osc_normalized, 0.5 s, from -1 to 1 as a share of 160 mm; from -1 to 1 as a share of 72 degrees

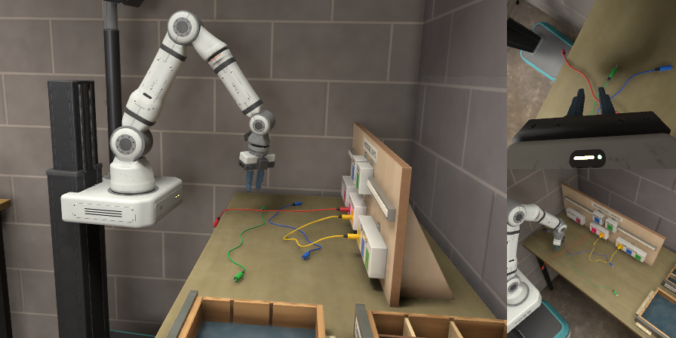R 452 83 103, -14 17 -98, 76 65 1, 26. Base. Camera 729 -1375 476, -18 96 -21, 98 19 2

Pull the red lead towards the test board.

[-0.335, 0.028, -0.174, -0.023, -0.028, 0.357, 0.53, 0.000, 0.000, 0.000]
